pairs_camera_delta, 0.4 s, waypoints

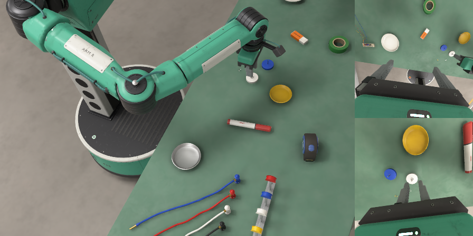R 238 -157 1334, 15 51 85, -44 80 -40, 25. L 320 -478 1275, 14 51 85, -44 80 -41, 110. Camera 1149, -15 -51 -85

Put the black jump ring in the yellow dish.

R: position x=+5 y=+19 z=+37 rotation rx=+0.0 ry=-0.2 rz=+0.1 | L: position x=+0 y=+0 z=+0 rotation rx=+0.0 ry=+0.1 rz=+0.0
